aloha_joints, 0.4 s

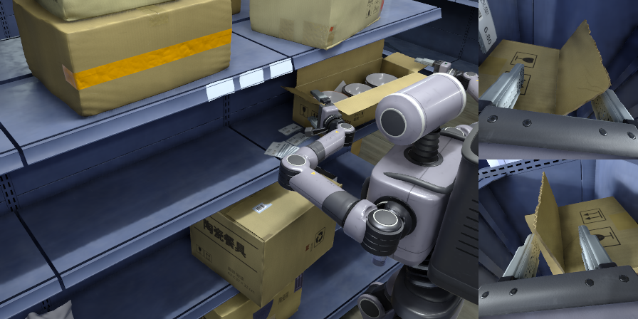R joints 95 113 -90 68 -7 46 5, 347 -750 135, 100 1 0, 0 1 -100, 58. L joints 93 -8 -92 87 2 -64 3, 511 -210 132, 85 -53 0, 0 0 100, 94. Torso joints 341. Camera -210 1159 941, 50 -65 -56, -79 -61 1
[1.620, -0.145, -1.610, 1.522, 0.026, -1.112, 0.046, 1.00, 1.663, 1.978, -1.576, 1.185, -0.126, 0.802, 0.092, 0.62, 0.341]

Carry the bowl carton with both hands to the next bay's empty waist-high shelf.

[1.607, -0.188, -1.608, 1.379, 0.020, -1.015, 0.039, 0.57, 1.668, 1.874, -1.600, 1.109, -0.104, 0.766, 0.073, 0.28, 0.341]
